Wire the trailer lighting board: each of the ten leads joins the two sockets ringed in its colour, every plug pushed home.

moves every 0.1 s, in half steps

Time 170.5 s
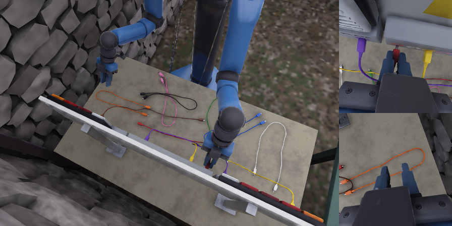C568 R403724382469585457419500559026e466704466 L521695276478587456410500544011e548692364

L489502478
L489504478497500502500
L491504480497500502500
L488504472494500502500
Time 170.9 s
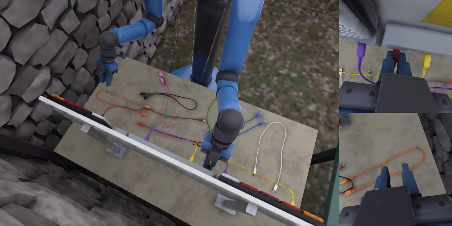C568 R403723383469585457419500559026e466704466 L521695274478587455410500544011e548691363

hold
L488504472
hold
hold
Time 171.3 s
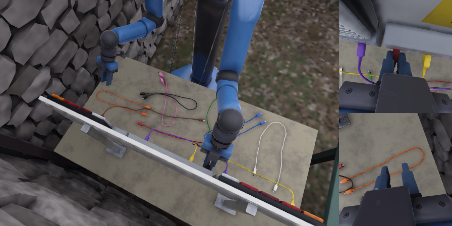C568 R403723383469585457419500559026e466704466 L521695274478587455410500543011e547691363

L493502483497502502500
L497500492498502501500
L499500498
L500500503
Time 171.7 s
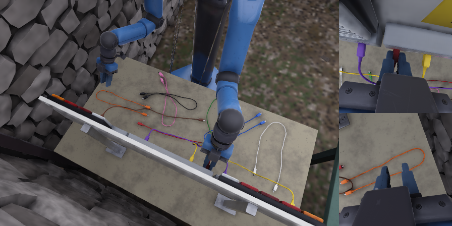C568 R403724382469585457419500559026e466704466 L521695274478587455410500544011e547691363

L497500500
L498500497500500500510
L497500495500500500508
hold
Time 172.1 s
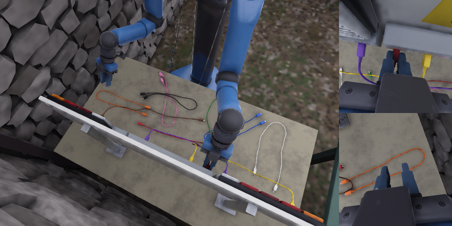C568 R403724382469585457419500559026e466704466 L521695274478587455410500544011e547691363

hold
L500498500
L504484509
L503470522500504500507
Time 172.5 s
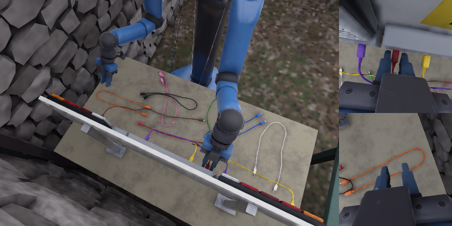C568 R403724382469585457419500559026e466704466 L521694274478587455410500544019e548691363

L488466552498516497500
L467474582497530495500
L446494597497536495500
L433510599497536495500
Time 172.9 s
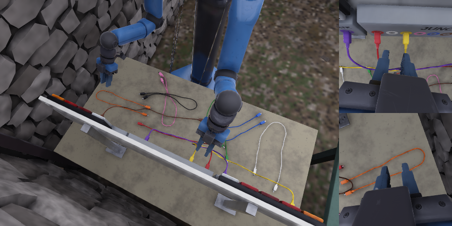C568 R403724382469585457419500559026e466704466 L514689290472586457420504560026e546694370

L425522599497536495500
L423528596499536496500
L425530595500536497500
L424534593500536497500
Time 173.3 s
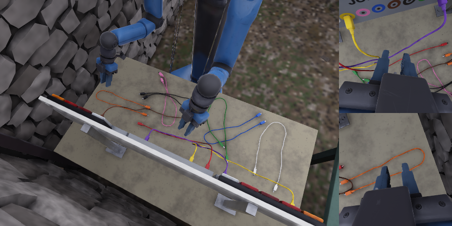C568 R403724382469585457419500559026e466704466 L500693308466586463436507577026e544699383

L422538591500536497500
L422542587500536497500
L420552581500536497500
L420560574500538497500
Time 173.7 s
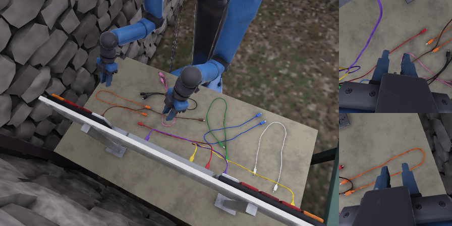C568 R403724382469585457419500559026e466704466 L480704330459588475462509592026e544702393

L419568562500538497500
L421576551500538497500
L422586538502540499500
L422592525503540500500
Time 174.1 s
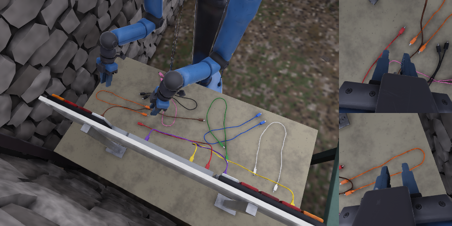C568 R403724382469585457419500559026e466704466 L465718341456589486487510599026e543702397

L428596512506540501500
L434598500508542501500
L445590488511542505500
L459576477511540505500
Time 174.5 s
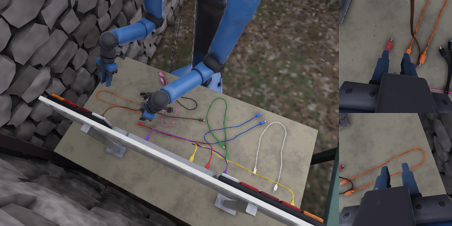C568 R403724382469585457419500559026e466704466 L448741343454588507523504597026e536699390

L476552476508530504500
L487530482505518504500
L496512491
L499502498500502500500
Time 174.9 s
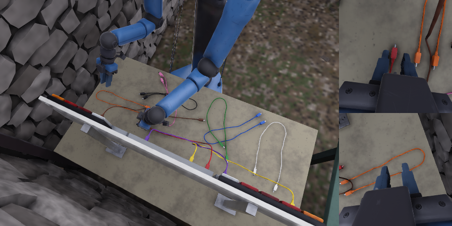C568 R403724382469585457419500559026e466704466 L445750339454587519538500593026e530696383

hold
hold
L497508500
L496518501500498500500
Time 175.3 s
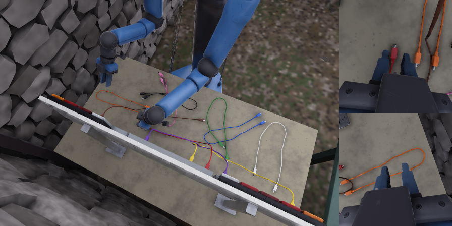C568 R403724382469585457419500559026e466704466 L445750339454587519538500593026e530696383

L494528502
L496532501
L498528501
L500522500500500500474
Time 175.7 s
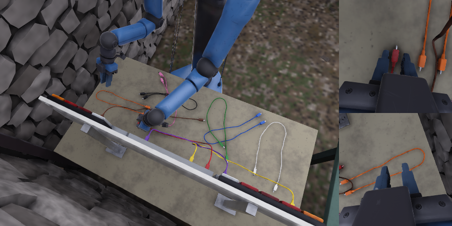C568 R403724382469585457419500559026e466704466 L444756339454587519537500593026e529695382

L500512500
hold
hold
hold
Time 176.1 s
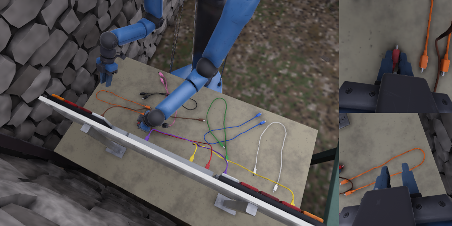C568 R403724382469585457419500559026e466704466 L444758339454587519537500593012e528695382

hold
hold
hold
L509482506501500502500
L521462512
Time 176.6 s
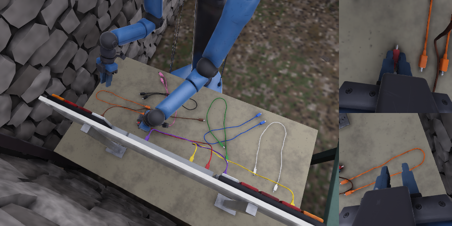C568 R403724382469585457419500559026e466704466 L444757340454587519537500593011e529696383

L541436523
L557414533
L570408541499496498500
L578412541496492498500
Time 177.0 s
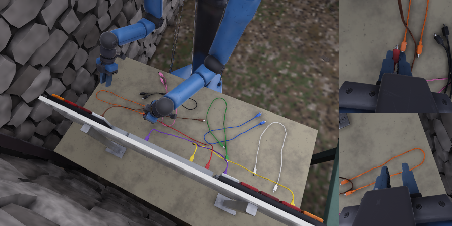C568 R403724382469585457419500559026e466704466 L456740346453587517536501593011e540701392

L588420521494480499500
L597428495493470497500
L603438469494466499500
L605446451497464500500
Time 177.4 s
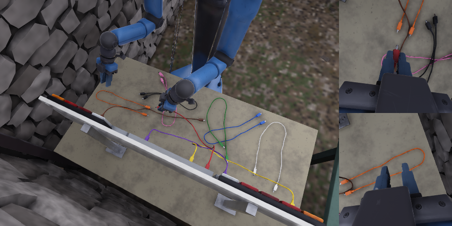C568 R403724382469585457419500559026e466704466 L476724346452588503517505598011e551704401

L604454436498464501500
L603458430498464501500
L601460424498464501500
L598462421498464501500
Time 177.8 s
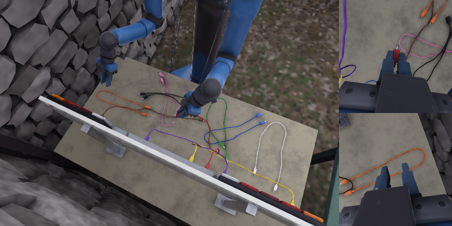C568 R403724382469585457419500559026e466704466 L499714332451587489490506599011e554704401

L600464420498464501500
L601464417498466501500
L599466415497466502500
L599468415497466502500
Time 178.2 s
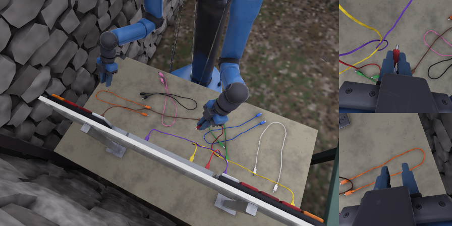C568 R403724382469585457419500559026e466704466 L520706314454585476465507593011e556703393

L601470414498466501500
L600472413500466500500
L599476411500466500500
L600478410500468500500
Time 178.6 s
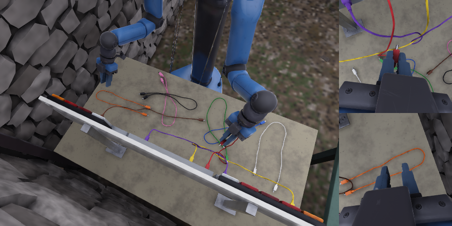C568 R403724382469585457419500559026e466704466 L542700296460585465443507582011e560699379

L598480409501468502500
L596480408503468500500
L595482406503468500500
L593486403504466502500
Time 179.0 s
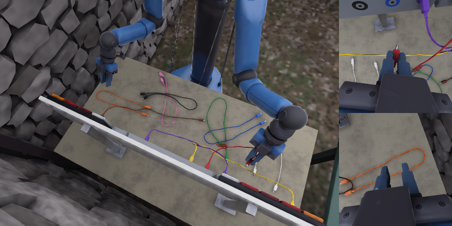C568 R403724382469585457419500559026e466704466 L560697279467585460427504569011e568692364

L585490401504466502500
L572492405504466502500
L547496425503474500500
L522500448503482500500
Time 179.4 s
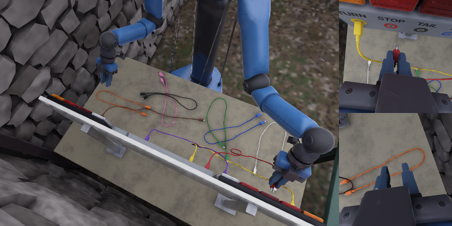C568 R403724382469585457419500559026e466704466 L578695257476586456412500548011e573682351

L508502473
L501500492
hold
hold
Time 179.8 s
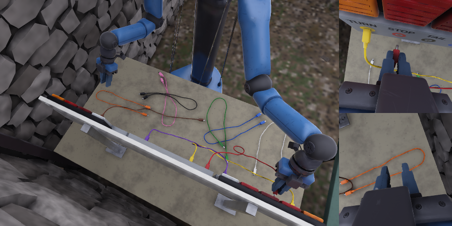C568 R403724382469585457419500559026e466704466 L579695254478587455410500544011e574680349

hold
hold
hold
hold
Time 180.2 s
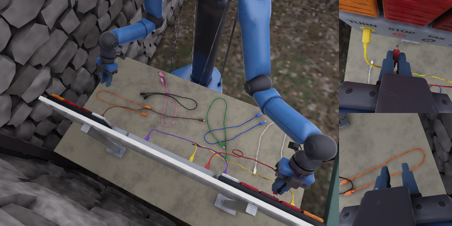C568 R403724382469585457419500559026e466704466 L579695254478587455410500544011e574680349

hold
hold
L495500493
L491502484
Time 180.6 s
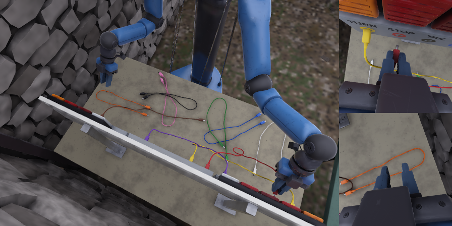C568 R403724382469585457419500559026e466704466 L578695253478587455410500544011e574679349

L490500482
L492500486
L494498487
L494498487
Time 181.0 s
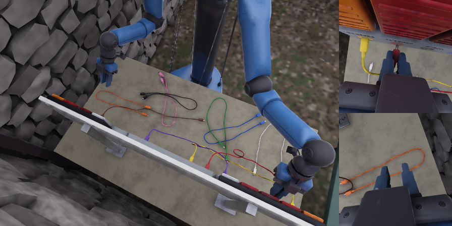C568 R403724382469585457419500559026e466704466 L577696250478587456410500544011e573677347

L494498487
L491500484498500501500
L491502480497500502500
L489504478
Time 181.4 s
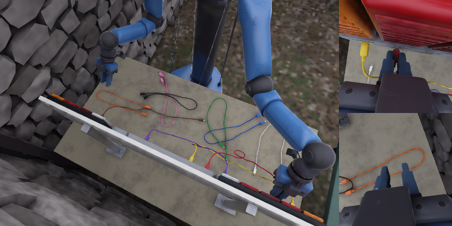C568 R403724383469585457419500559026e466704466 L576695248477586455410500544011e573676345

L488504476496500501500
L487504475494498502500
L489504474
L489504474
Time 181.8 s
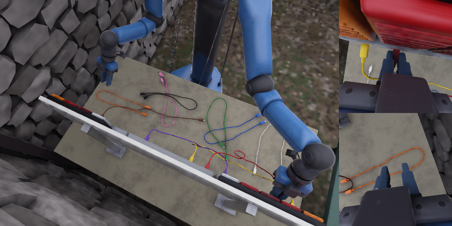C568 R403723383469585457419501559026e466704466 L575695247478587455410499544011e572675344

hold
hold
L494502485496500501500
L498500494497500500500
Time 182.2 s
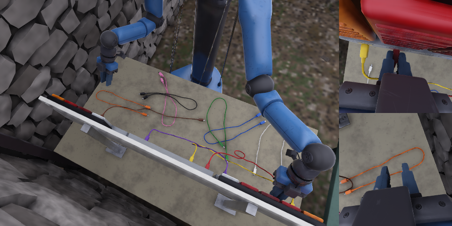C568 R403723383469585457419500559026e466704466 L575695247478587456410499544011e572675344

L499500498499500498500
L498500501
L499500498
L497500495498502501510
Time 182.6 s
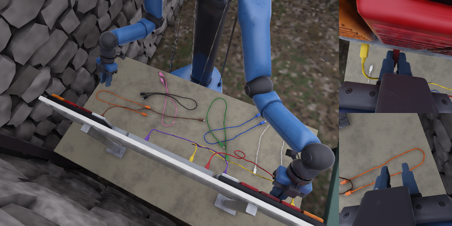C568 R403724382469585457419500559026e466704466 L575695247479587455410500544011e572676345

L497500495498502501508
hold
L498500497500500500500
L498500497
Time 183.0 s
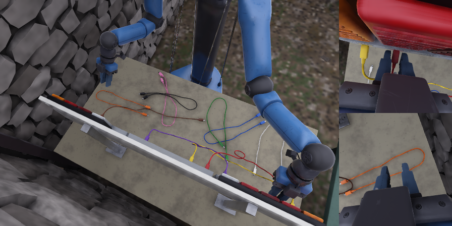C568 R403724382469585457419500559026e466704466 L575695247478587455410500544019e572676345

hold
L501496502
L503480508
L506462515500498500507
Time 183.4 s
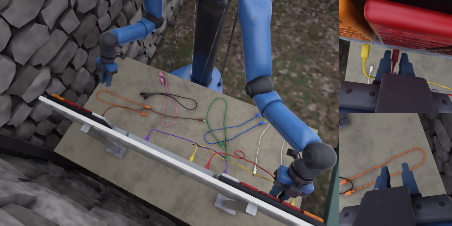C568 R403724382469585457419500559026e466704466 L576694247478587455410500544019e572675345

L509440530500492500500
L509432547503482500500
L489472571506464501500
L466522590508448501500
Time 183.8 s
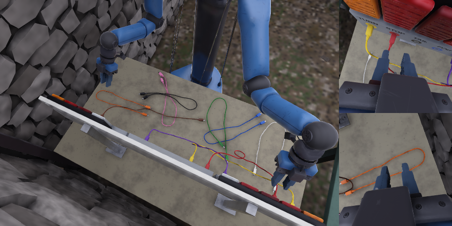C568 R403724382469585457419500559026e466704466 L575684260487588454403499525026e571679348

L451550598510442503500
L450556599509444506500
L450560599509448506500
L448562600510450503500
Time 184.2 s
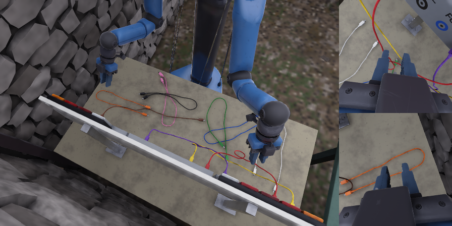C568 R403724382469585457419500559026e466704466 L564696281503590457401495484026e561693365

L447562598510452503500
L446562597508452504500
L445564595508452504500
L444566594508452504500
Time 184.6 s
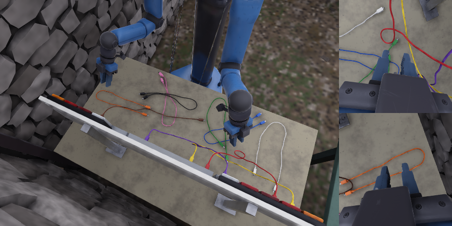C568 R403724382469585457419500559026e466704466 L552710302515593465414495449026e555701385

L443568589505452504500
L441570586505454504500
L438572583505454504500
L439574580504454502500
